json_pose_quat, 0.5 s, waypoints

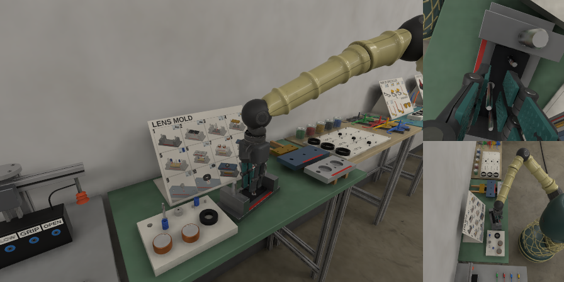R 658 -33 83, 0 0 -100, 99 13 0, 20. Camera 264 410 475, 75 -54 -38, -59 -81 -2
{"arm": {"position": [0.658, -0.033, 0.083], "rotation": [0.000, 0.661, 0.751, 0.002], "gripper": 0.020}}

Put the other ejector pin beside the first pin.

{"arm": {"position": [0.665, -0.008, 0.141], "rotation": [0.000, 0.661, 0.751, 0.003], "gripper": 0.024}}
